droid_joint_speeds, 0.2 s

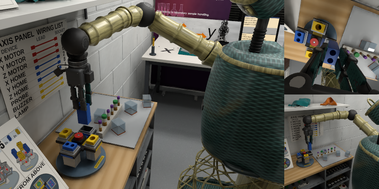R joints 116 1 81 85 -63 -85 81, 651 271 227, 0 -1 -100, 0 -100 1, 29. Torso joints 492. Camera 276 907 653, 20 -86 -48, -97 -24 3

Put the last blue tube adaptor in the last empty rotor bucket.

[-0.01, -0.02, -0.04, 0.08, 0.00, 0.12, 0.22, 0.83, -0.002]
